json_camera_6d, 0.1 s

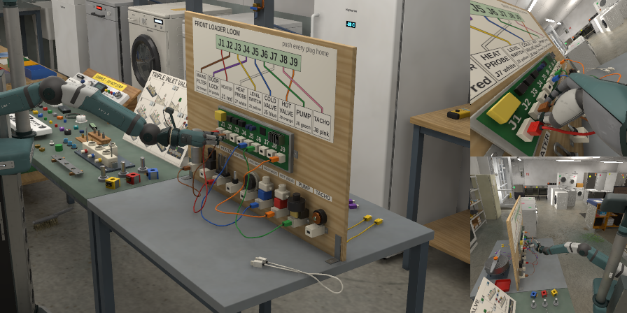R -53 -70 2439, 85 -6 52, 51 28 -81, 12, tips 14 28 124, 15 66 125, 6 43 76. Base. Camera 995, -1 -94 -33
{"arm": {"position": [-0.053, -0.070, 2.439], "rotation": [0.101, -0.958, -0.270, 0.515, 0.283, -0.809], "gripper": 0.012, "thumb": [0.014, 0.028, 0.124], "index": [0.015, 0.066, 0.125], "middle": [0.006, 0.043, 0.076]}, "base": [0.000, 0.000, 0.000]}

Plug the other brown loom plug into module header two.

{"arm": {"position": [-0.052, -0.069, 2.436], "rotation": [0.100, -0.958, -0.269, 0.516, 0.281, -0.809], "gripper": 0.023, "thumb": [0.015, 0.016, 0.125], "index": [0.015, 0.066, 0.125], "middle": [0.006, 0.044, 0.077]}, "base": [0.000, 0.000, 0.001]}
